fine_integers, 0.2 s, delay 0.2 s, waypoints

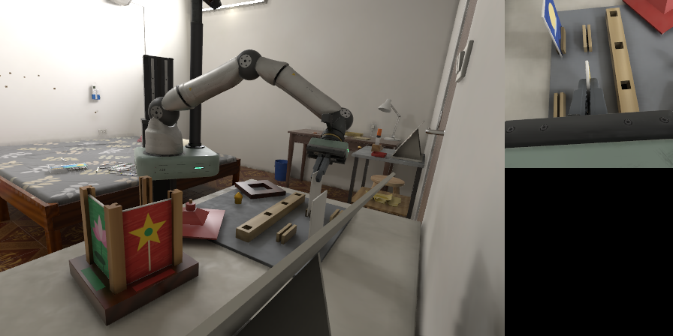R 579 336 125, 37 -62 -69, -85 -52 1, 3. Base. Camera 1138 -149 320, -87 44 -25, 43 90 7
57878,33595,12537,22544,-12580,9505,329,0,0,0

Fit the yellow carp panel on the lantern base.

58126,31879,18712,22590,-12565,9506,29,-4,11,0
